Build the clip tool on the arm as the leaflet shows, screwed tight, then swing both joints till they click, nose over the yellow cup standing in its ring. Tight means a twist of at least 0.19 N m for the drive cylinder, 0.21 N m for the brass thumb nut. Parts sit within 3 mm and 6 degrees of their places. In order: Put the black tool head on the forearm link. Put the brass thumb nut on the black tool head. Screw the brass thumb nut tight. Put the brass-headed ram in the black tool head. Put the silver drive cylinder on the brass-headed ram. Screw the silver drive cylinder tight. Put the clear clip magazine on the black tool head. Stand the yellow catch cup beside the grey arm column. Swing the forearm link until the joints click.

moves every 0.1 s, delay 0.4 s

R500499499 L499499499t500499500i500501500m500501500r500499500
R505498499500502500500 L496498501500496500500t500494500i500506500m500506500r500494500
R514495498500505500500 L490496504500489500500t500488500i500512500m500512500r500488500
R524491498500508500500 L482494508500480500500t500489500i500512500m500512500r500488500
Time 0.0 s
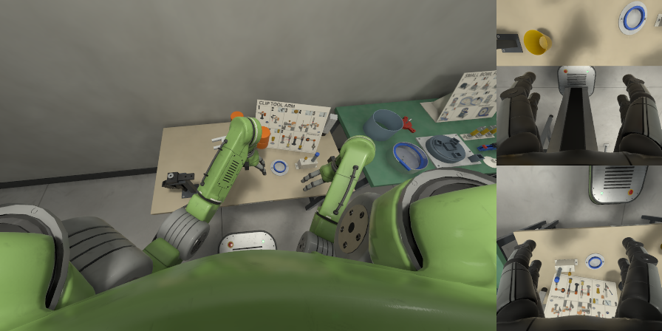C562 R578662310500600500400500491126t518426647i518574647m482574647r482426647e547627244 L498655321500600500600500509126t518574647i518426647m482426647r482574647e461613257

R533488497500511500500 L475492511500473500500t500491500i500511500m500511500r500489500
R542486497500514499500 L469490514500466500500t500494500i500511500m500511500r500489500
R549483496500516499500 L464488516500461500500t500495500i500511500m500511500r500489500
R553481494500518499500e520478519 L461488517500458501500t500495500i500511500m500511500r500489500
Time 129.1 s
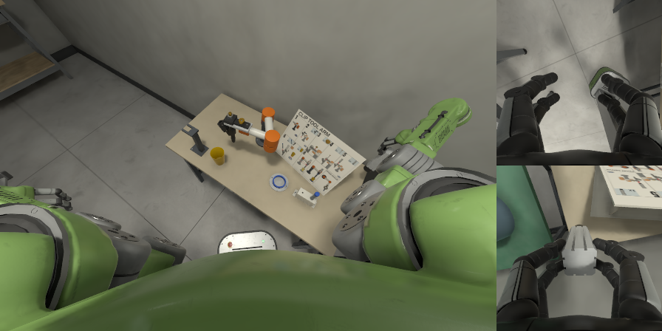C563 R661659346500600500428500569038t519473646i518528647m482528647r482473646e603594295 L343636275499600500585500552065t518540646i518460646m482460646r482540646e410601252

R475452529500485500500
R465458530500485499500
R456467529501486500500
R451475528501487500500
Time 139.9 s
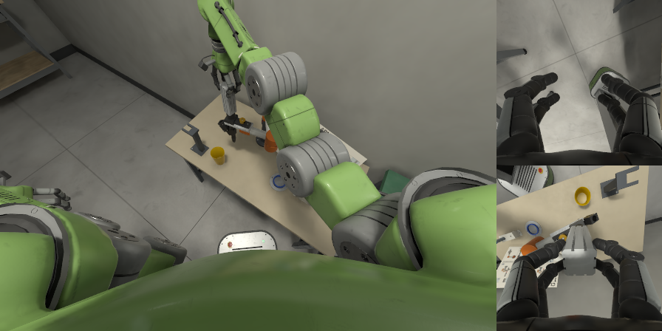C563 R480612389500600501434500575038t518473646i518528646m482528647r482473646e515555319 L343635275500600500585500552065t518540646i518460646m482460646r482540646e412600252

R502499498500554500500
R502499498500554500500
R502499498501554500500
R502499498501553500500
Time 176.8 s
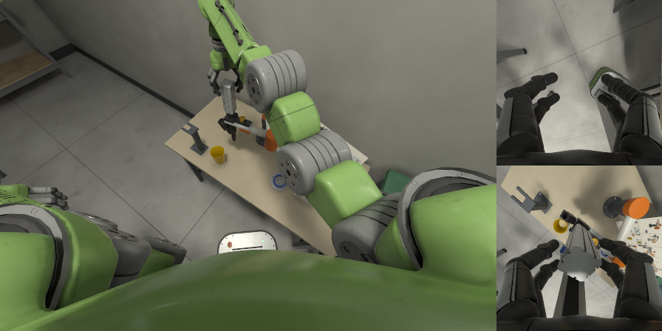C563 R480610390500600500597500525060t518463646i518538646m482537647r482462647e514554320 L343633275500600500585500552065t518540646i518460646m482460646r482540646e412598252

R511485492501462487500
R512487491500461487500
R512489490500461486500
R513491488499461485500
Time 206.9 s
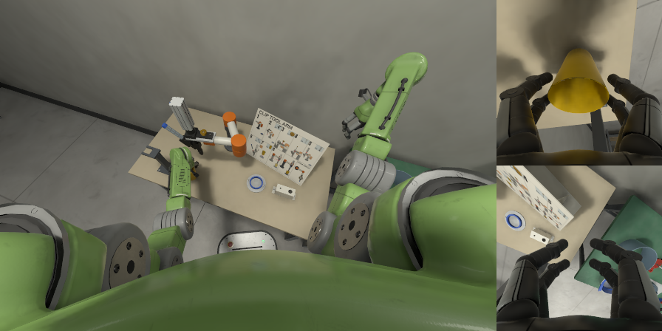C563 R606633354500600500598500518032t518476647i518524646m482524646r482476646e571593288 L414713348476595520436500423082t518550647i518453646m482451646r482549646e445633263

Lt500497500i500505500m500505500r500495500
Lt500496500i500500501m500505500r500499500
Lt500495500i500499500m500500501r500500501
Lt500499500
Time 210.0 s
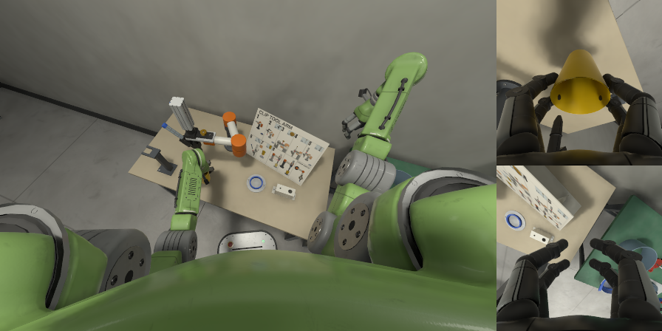C563 R606633354500600500598500518032t518476647i518524646m482524646r482476646e571593289 L442699338486596523412499452064t519542646i518461646m482461646r482542646e451632247

L559495494500518498500
L559498495501518498500
L558504498501518499500
L557509500502519499500e514497516
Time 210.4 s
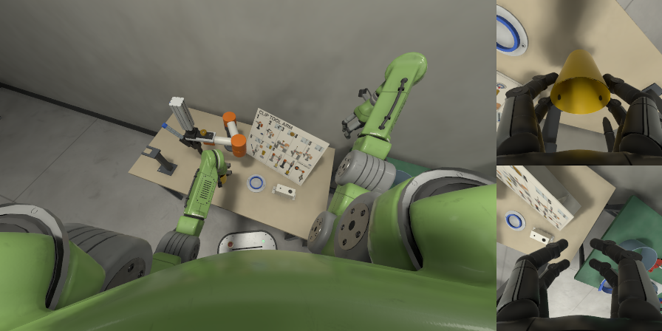C563 R606633354500600500598500518032t518476647i518524646m482524646r482476646e571593289 L466695336494597525402498481064t519542646i518461646m482461646r482542646e452631245

L555515502502520498500e516497517
L549519503502519498500
L533518502501513498500
L517516501501507499500
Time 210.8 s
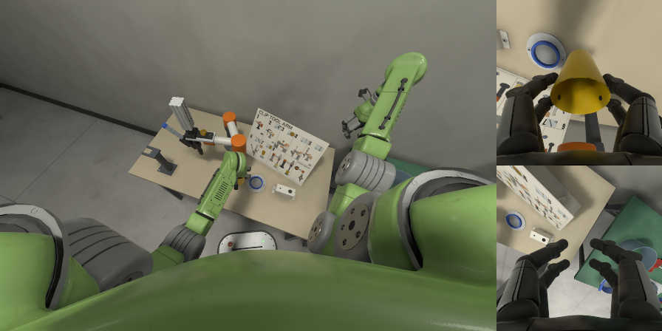C563 R606633354500600500598500518032t518476647i518524646m482524646r482476646e571593289 L491695335501597526400499507064t519542646i518461646m482461646r482542646e456631249

L506513500501503499500
L501508499
L499504499
hold
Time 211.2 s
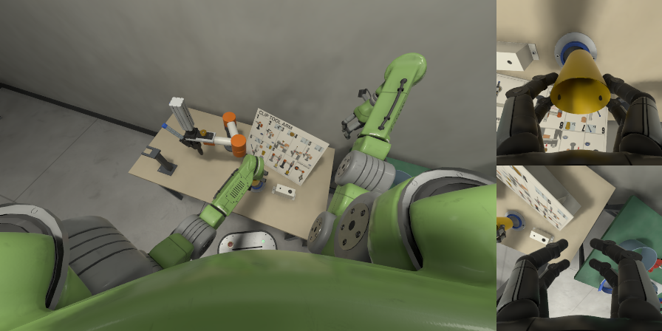C563 R606634354500600500598500518032t518476647i518524646m482524646r482476646e570593288 L510702336508596527405499531064t519542646i518461646m482462646r482542646e462631256

hold
hold
hold
hold
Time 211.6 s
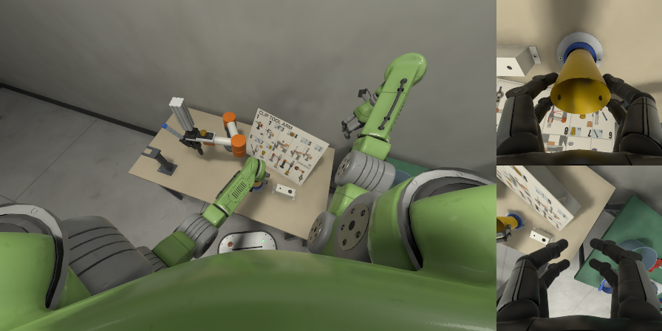C563 R606634354500600500598500518032t518476647i518524646m482524646r482476646e571593288 L512707336509596527406500533064t519542646i518461646m482462646r482542646e463632257

hold
L499500499
L500501500
L500502500
L500503500
L499506499
L499507499
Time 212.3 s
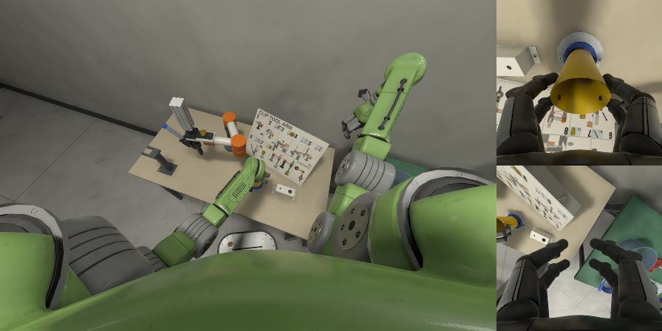C563 R606634354500600500598500518032t518476647i518524646m482524646r482476646e571593288 L512707336510596527406500533064t519542646i518461646m482462646r482542646e463632257

L499508498
L499507499
L499505499
L499504499
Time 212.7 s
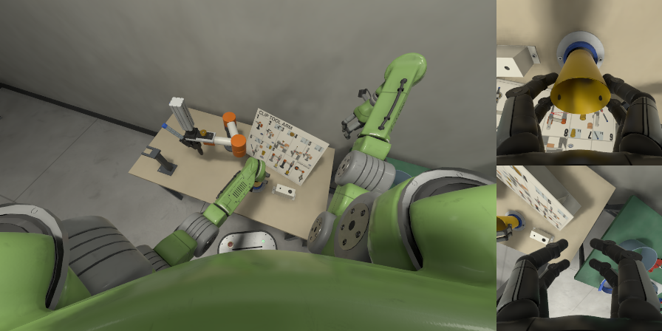C563 R606634354500600500598500518032t518476647i518524646m482524646r482476646e571593288 L513709337510596527406500533064t519542646i518461646m482462646r482542646e463632257

hold
hold
hold
hold
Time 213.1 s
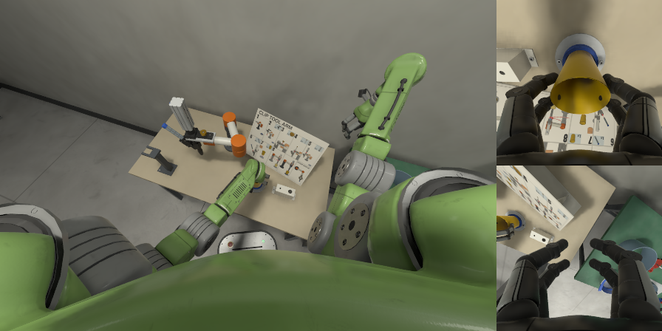C563 R606634354500600500598500518032t518476647i518524646m482524646r482476646e571593288 L513712337509596527406500533064t519542646i518461646m482462646r482542646e464633258

hold
Lt500496500i500507500m500506500r500493500
Lt500499500i500501500m500500501r500500501
Lt500501500i500499500m500499500r500501500
Lt500502500i500499500m500499500r500501500
Lt500502500i500498500m500498500r500502500
Lt500503500i500498500m500498500r500502500
Lt500508500i500489500m500489500r500508500
R499499498 Li500489500r500508500
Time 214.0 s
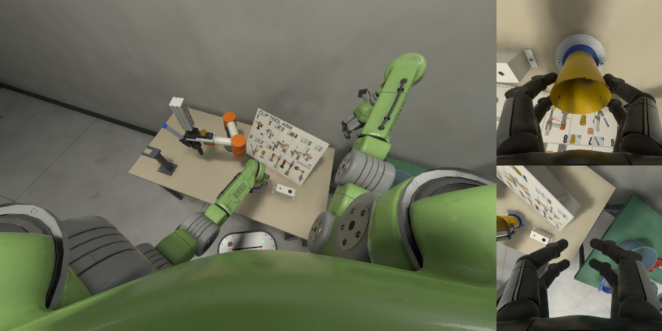C563 R606634354500600500598500518032t518476647i518524646m482524646r482476646e571593289 L513712337510596527406500533067t519543646i518460646m482460647r482544647e464633258

Lr500506500
hold
Li500499500
hold
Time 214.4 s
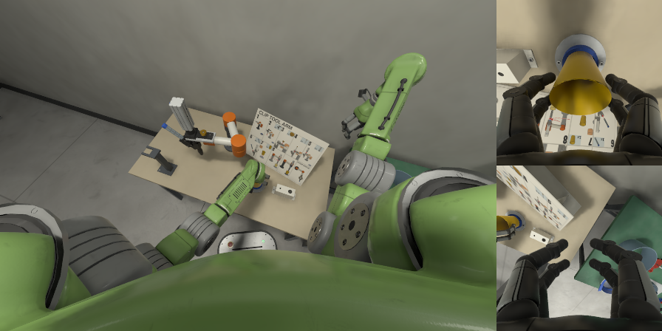C563 R606634354500600500598500518032t518476647i518524646m482524646r482476646e571593288 L513713337510596527406500533079t519549647i518454647m482454647r482548647e464633258

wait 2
Rt500497500i500503500m500503500r500497500 L499493497
R497499499t500491500i500509500m500509500r500491500 L498487495
R490503503501497499500t500486500i500514500m500514500r500486500 L497480494
R481509507501493499500t500489500i500511500 L494476493
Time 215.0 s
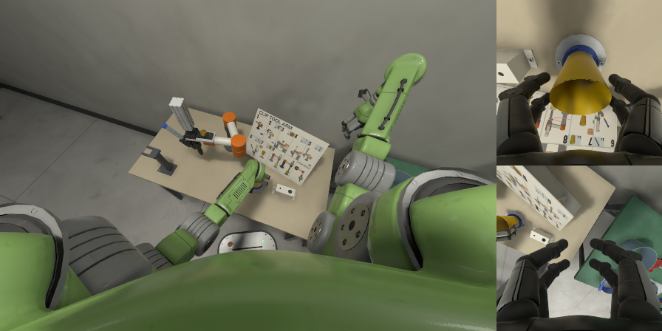C563 R606634354500600500598500518032t518476647i518524646m482524646r482476646e571593288 L513713337510596527406500533088t519552647i518448647m482448647r482552647e464633258

R470515512502489499500 L480474496500498499500
R461518516502486499500 L464474500499496499500
R450519517503484499500 L451477505498494499500
R443516517503483499500 L443480509498493499500
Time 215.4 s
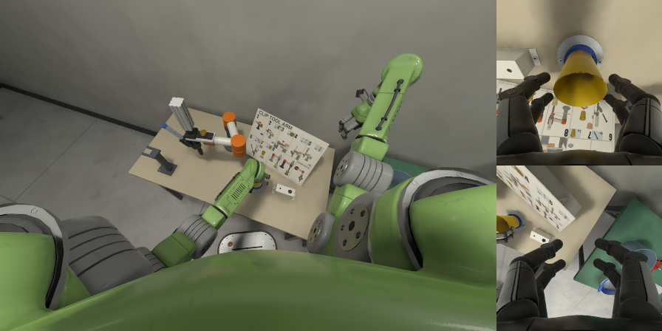C563 R603635355501600501598499521052t518465647i518534646m482533647r482466646e570594288 L512706335510596528406500533088t519552646i518448647m482448647r482552647e462633256

R437512512503483499500e476516498 L439483511497492499500e493497496
R435507508503484499500 L439483511497492499500e492494499
R435502503503485499500 L439482510498492499500
R435498500502486500500 L439482510498492500500
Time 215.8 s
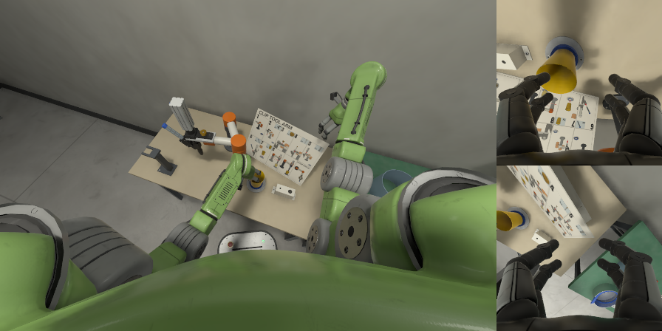C563 R586643362502600504591497541059t518462647i518538646m482538646r482462646e563600289 L496696336510596527404502527088t519552646i518448647m482448647r482552647e457631250

R434496498502486500500 L439484509497491500500
R434494497502486499500e478501497 L439483510497491499500
R435493495502486499500e478501499 L438485509497490499500
R436492494502486499500e478499500 L437486508497488499500
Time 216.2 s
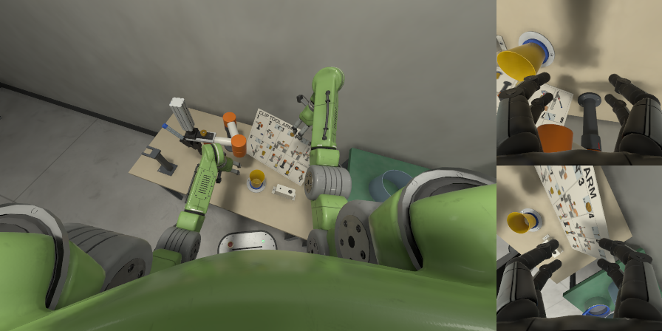C563 R559646365503600508579493561060t518462647i518538646m482538646r482462646e553606287 L471689340510596525402506517088t519552646i518448647m482448647r482552647e453630248

R435491492502486499500e477498501 L437489505496485499500
R436491491502485498500 L437492500495482499500
R436494491502484498500 L440498490493474498500
R436498491502484498500 L443500482492467498500
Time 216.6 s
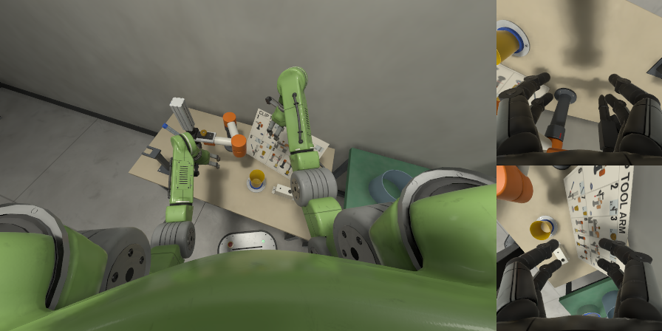C563 R532644364503599511565489575060t518462647i518538646m482538646r482462646e544606285 L446683344509597522400509503088t519552646i518448647m482448647r482552647e450627253

R436505493502483498500 L445492480492467498500
R438512496502483498500 L445480482493470499500
R445516498502484498500 L447473482494473500500
R453516499502486498500 L450471478494475500500
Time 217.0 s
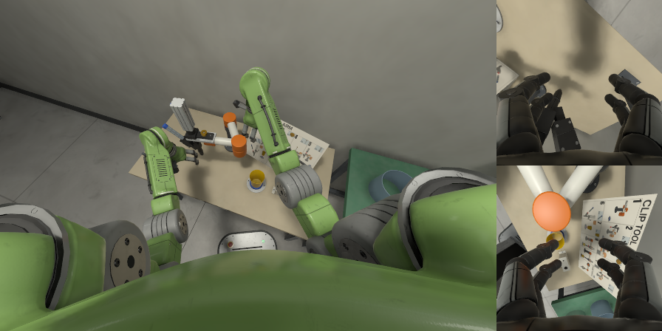C563 R505641361504599515546485587060t518462647i518538646m482538646r482462646e534605285 L421681342507598516405511471088t519552646i518448647m482448647r482552647e444625259

R464514499502488499500e481506504 L454473469494475501500
R475510499502491500500e486506503 L459476462494476501500
R488505498 L467481458494478501500
L474484461495481501500
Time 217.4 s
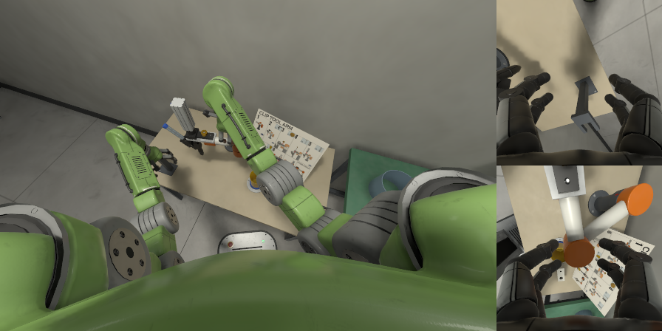C563 R480646360504598518524481595060t518462647i518538646m482538646r482462646e522605287 L398673334504599510426509434088t519552646i518448647m482448647r482552647e437622262

R502500499 L481489467496485501500
L486491476497489501500
L493496487
L498499496499498500500
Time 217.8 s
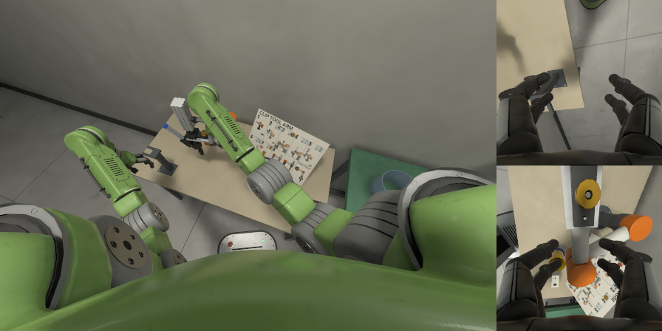C563 R470650359504598520514479597060t518462647i518538646m482538646r482462646e516606289 L382664318501600503452503412088t519552646i518448647m482448647r482552647e433617261

hold
hold
hold
hold
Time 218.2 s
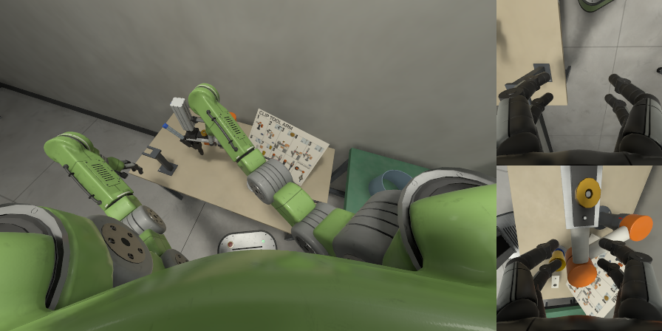C563 R470650360503598520514479597060t518462647i518538646m482538646r482462646e516606289 L376661310500600500464501407088t519552646i518448647m482448647r482552647e431615258

R503499498 L502498498
L503498499
R503499499
hold
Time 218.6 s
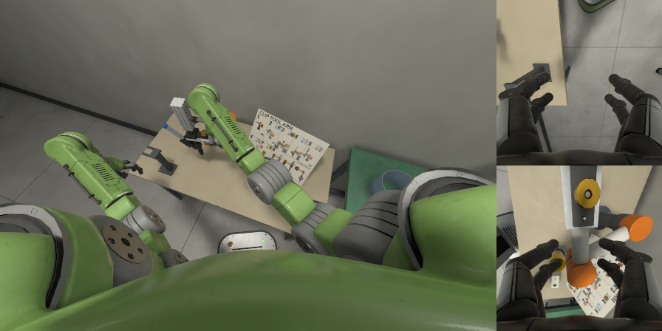C563 R470650360503598520514479597060t518462647i518538646m482538646r482462646e516606289 L376662310500600500464500407088t519552646i518448647m482448647r482552647e431615258

hold
R501505501e500497500
R502510503
R502515503
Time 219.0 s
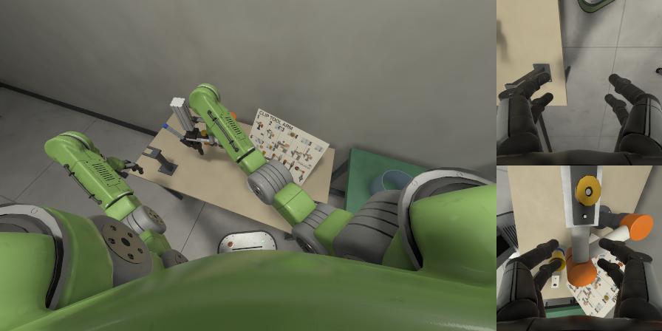C563 R471650360503598520514479597060t518462647i518538646m482538646r482462646e517606288 L377661311500600500464500407088t519552646i518448647m482448647r482552647e431615258

R502518503
R502518503
R503518503
R502515502
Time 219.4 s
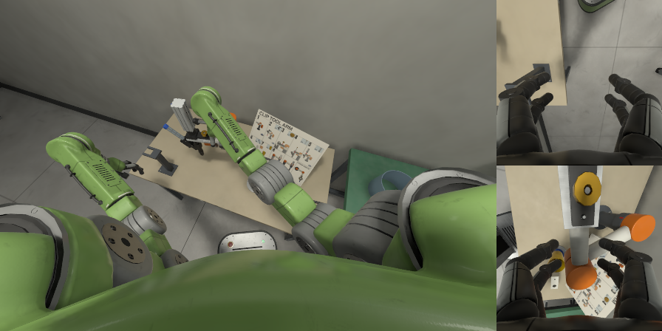C563 R471654361503598520514480597060t518462647i518538646m482538646r482462646e517607289 L377662310500600500464500407088t519552646i518448647m482448647r482552647e431616258

R502510502
R501505500
hold
hold
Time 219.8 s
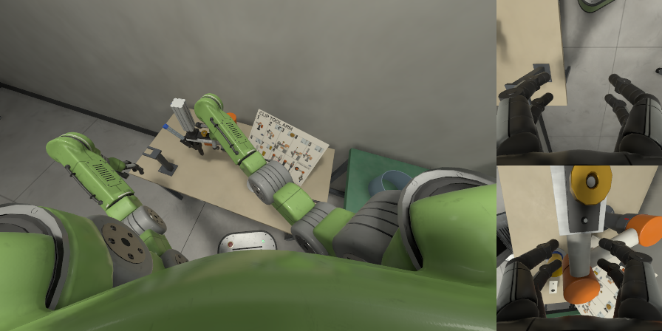C563 R471662362503598520514480597060t518462647i518538646m482538646r482462646e517609289 L377662310500600500464500407088t519552646i518448647m482448647r482552647e431616258

hold
Rt500505500i500495500m500495500r500505500
hold
Rt500505500i500495500m500495500
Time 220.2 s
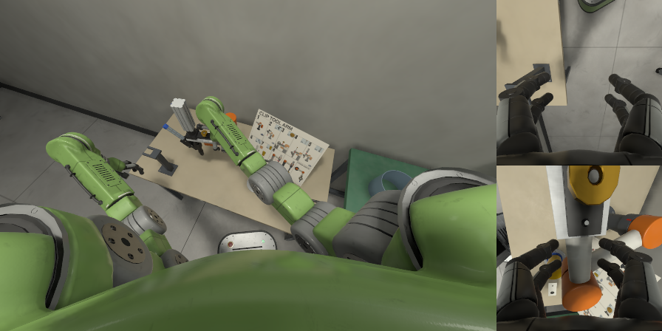C563 R471664363503598520514479597060t518462647i518538646m482538646r482462646e517610289 L377662310500600500464500407088t519552646i518448647m482448647r482552647e431616258

Rt500505500i500495500m500495500r500505500
Rt500505500i500495500m500495500r500505500
Rt500505500i500495500m500495500
Rt500505500i500495500m500495500r500504500
Rt500505500i500495500m500495500r500504500
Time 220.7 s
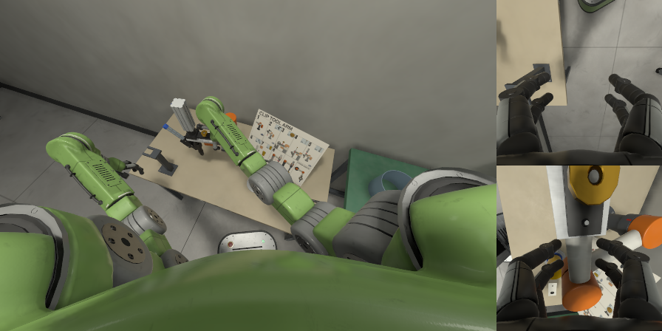C563 R471664363503598520514479597051t518467647i518533646m482534647r482466646e517610289 L377662310500600500464500407088t519552646i518448647m482448647r482552647e431616258

Rt500505500i500495500m500495500r500504500
Rt500501500i500495500m500495500r500504500
Ri500501500m500499500r500504501
Ri500501500r500501501
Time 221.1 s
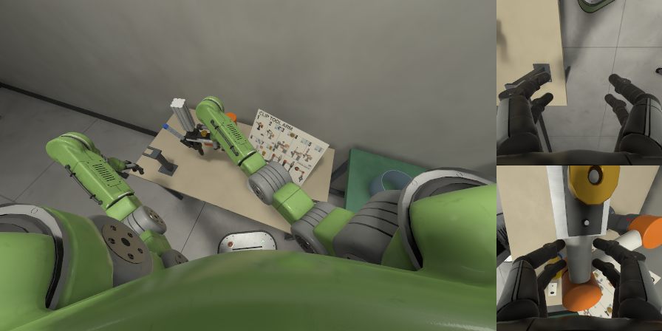C563 R471664363503598520514479597039t518473647i518528647m482528647r482471646e517610289 L377662310500600500464500407088t519552646i518448647m482448647r482552647e431616258

Rt500512496i500486495m500486495r500513496
Rt500521492i500471489m500471489r500527489
Rt500528488i500462482m500462482r500536482
hold
R502498499501499500500i500464483m500464483
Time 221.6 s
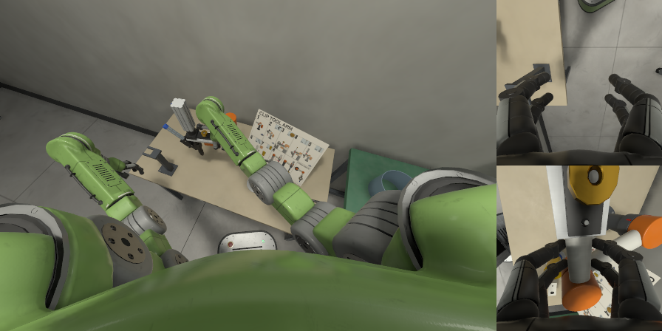C563 R471664363503598520514479597036t518474647i518526647m482526647r482474647e517610289 L377662310500600500464500407088t519552646i518448647m482448647r482552647e431616258

R504498498500497500500
R506498497500495500500
R509497496500493500500
R511497495500490500500
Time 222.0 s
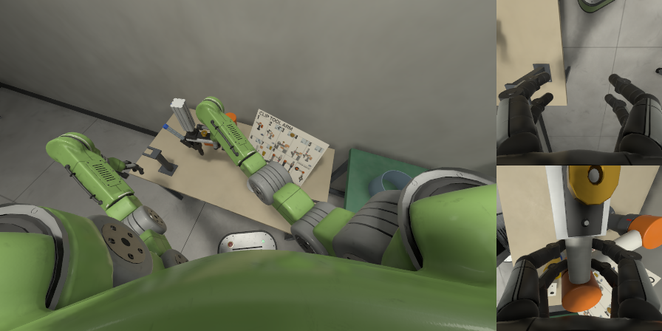C563 R471664363503598520514479597030t518477646i518523646m482523646r482476646e517610289 L377662310500600500464500407088t519552646i518448647m482448647r482552647e431616258

R513498494500488500500
R515498494500486500500
R518497494499483500500
R520497495499482499500
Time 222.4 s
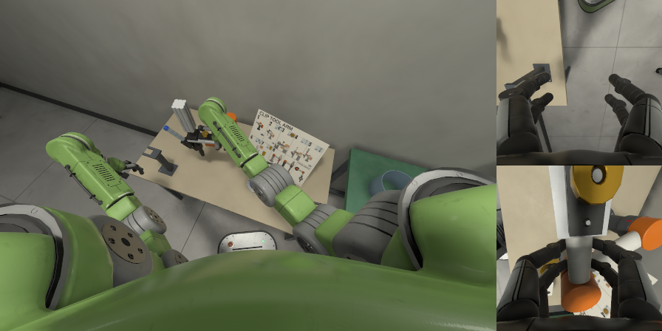C563 R473664362502598521508479597030t519477646i518524646m482523646r482476646e519612287 L377662310500600500464500407088t519552646i518448647m482448647r482552647e432616258

R520498496500482499500
R520498497500482500500
R521497497500482500500
R521497498499482500500
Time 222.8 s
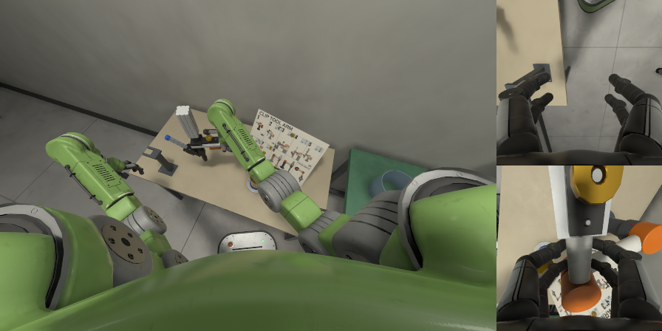C563 R479664361497598521489479597030t519477646i518524646m482523646r482476646e524615284 L377662310500600500464500407088t519552646i518448647m482448647r482552647e431616257

R522497499499482499500
R522497500500483499500
R522497501500483500500
R522497502500482500500
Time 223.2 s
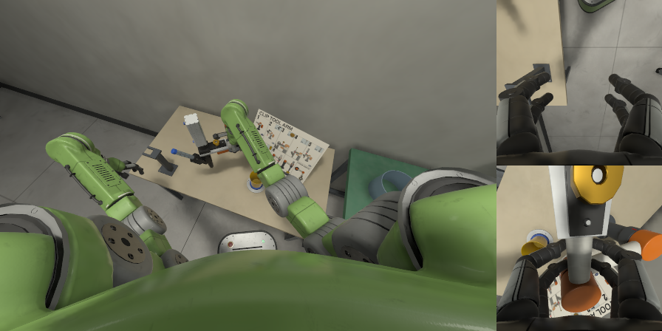C563 R486664360492598520464478591030t519477646i518524646m482523646r482476646e530618282 L377662310500600500464500407088t519552646i518448647m482448647r482552647e431616258

R522497503500482499500
R522497504500482499500
R522497505500482500500
R522497506500483500500
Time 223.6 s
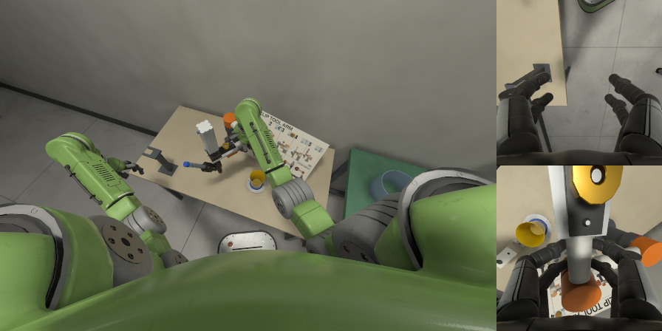C563 R495664360487598517442479579030t519477646i518524646m482523646r482476646e535620281 L377662310500600500464500407088t519552646i518448647m482448647r482552647e431616258

R522497507500483499500
R522497509500482499500
R522497510500482499500
R521497509500483499500
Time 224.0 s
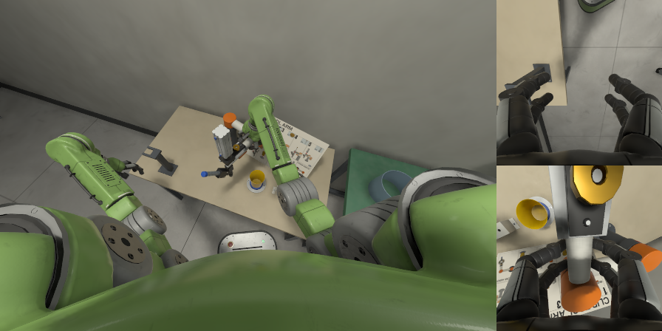C563 R503664363483598513424479561030t519477646i518524646m482523646r482476646e538620282 L377662310500600500464500407088t519552646i518448647m482448647r482552647e431616258

R518497509500485500500
R515497508500487500500
R512497508500490499500
R509497506500493499500
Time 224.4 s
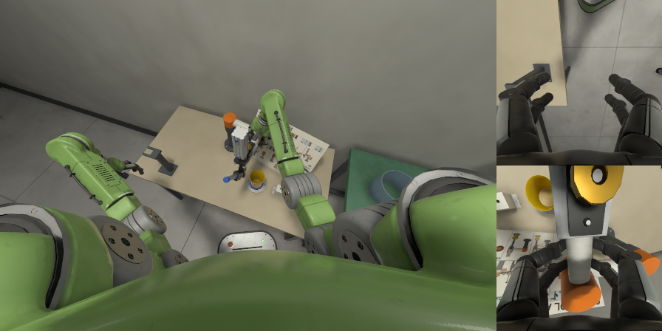C563 R511664367481598509411479540030t519477646i518524646m482523646r482476646e541619287 L377662310500600500464500407088t519552646i518448647m482448647r482552647e431616258

R506497504500495500500
R504497501500497500500 L500499498
hold
hold
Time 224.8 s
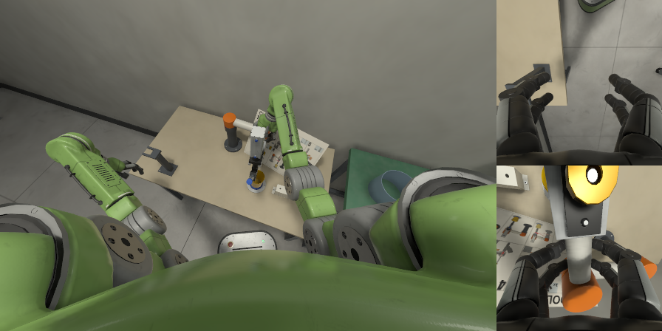C563 R517664371479598504404479521030t518477646i518523646m482523646r482477646e542617293 L376662310500600500464500407088t519552646i518448647m482448647r482552647e431616258

hold
hold
Rt500514496i500481494m500481494r500519494
Rt500501500i500499500m500499500r500501500
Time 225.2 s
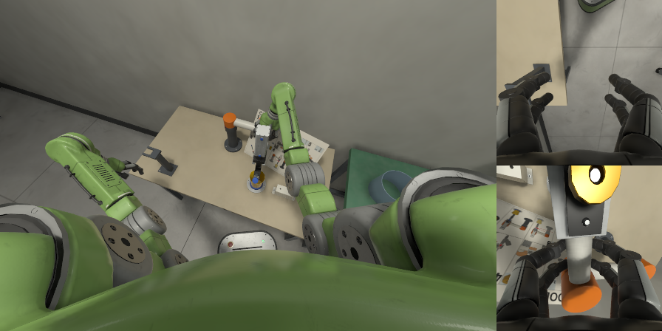C563 R519664372479598503404479516030t518477646i518523646m482523646r482476646e543616294 L376662310500600500464500407088t519552646i518448647m482448647r482552647e431616257

Rt500499500i500501500m500501500r500499500
Rt500499500i500501500m500501500r500499500
Rt500499499i500501499m500501499r500499499
Rt500498499i500502499m500502499r500498499
Rt500491500i500509500m500509500r500492500
Rt500490500i500510500m500510500r500490500
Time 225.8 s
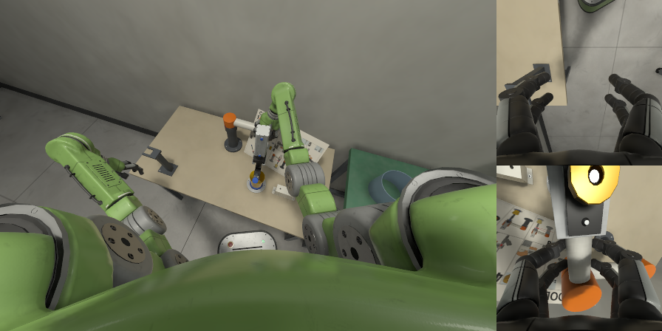C563 R519664372479598503404479516034t518475647i518525647m482525647r482474647e543616294 L376662310500600500464500407088t519552646i518448647m482448647r482552647e431616258

Rt500493500r500493500
Rm500504500r500496500
Ri500501500
hold
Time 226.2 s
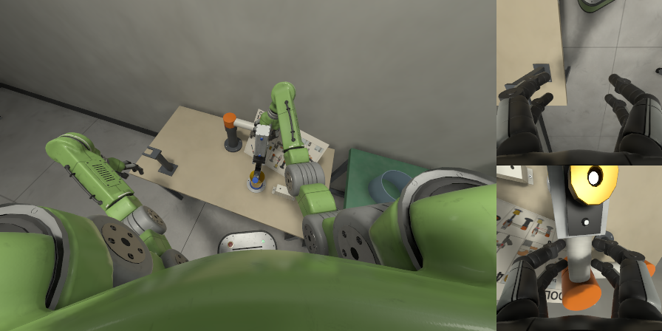C563 R519663372479598503404479516041t518471646i518528646m482528646r482471646e543616295 L376662310500600500464500407088t519552646i518448647m482448647r482552647e431616258

R501497499
R502494499
R503489498
R504485498
R505480498
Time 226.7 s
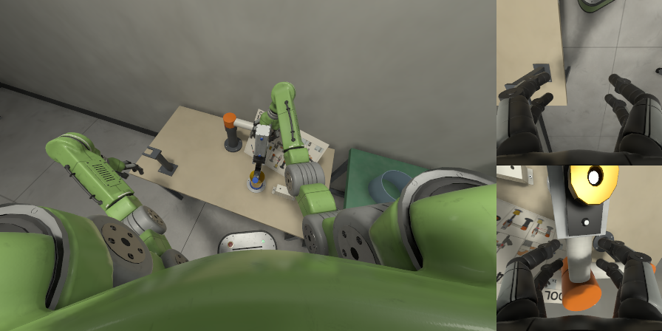C563 R519664372479598503403479516056t518464646i518536646m482536646r482464646e543616295 L376662310500600500464500407088t519552646i518448647m482448647r482552647e431616258

R506477498e501492503
R506477498e501493504
R505478499
R504482499
